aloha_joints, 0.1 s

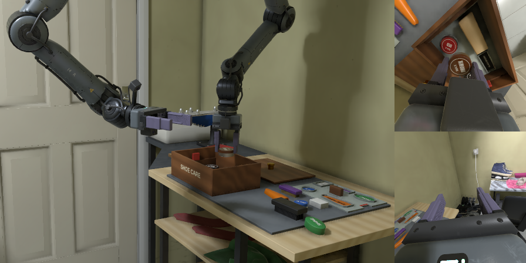R joints -17 40 -81 95 69 26 -151, 211 -130 302, 91 42 0, 42 -91 0, 76. L joints -43 45 -60 107 28 -46 2, -74 218 135, 0 0 -100, -71 -71 0, 54. Torso joints 771. Base. Camera 1313 -727 528, -84 50 -20, 51 86 2
[-0.748, 0.781, -1.041, 1.859, 0.492, -0.808, 0.027, 0.57, -0.289, 0.705, -1.422, 1.656, 1.202, 0.459, -2.637, 0.81, 0.771, 0.000, 0.000, 0.000]

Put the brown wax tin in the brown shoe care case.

[-0.796, 0.802, -1.060, 1.811, 0.527, -0.721, 0.044, 0.45, -0.289, 0.705, -1.422, 1.656, 1.203, 0.459, -2.637, 0.81, 0.771, 0.000, 0.000, 0.000]
